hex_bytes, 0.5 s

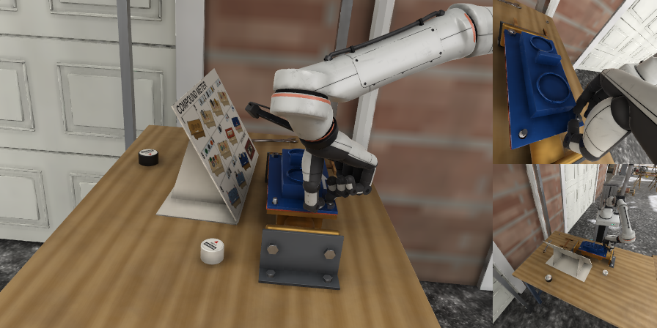R 180 406 741, 3 100 4, 71 -5 70, 4, tips 25 49 154, 25 87 158, 9 62 105, -14 57 93, -31 55 85. Base. Camera 516, 2 40 92, 100 -6 0

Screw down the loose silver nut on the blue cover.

8378B080480081D767FB3800800800800800800800800800800800800800800800800800800
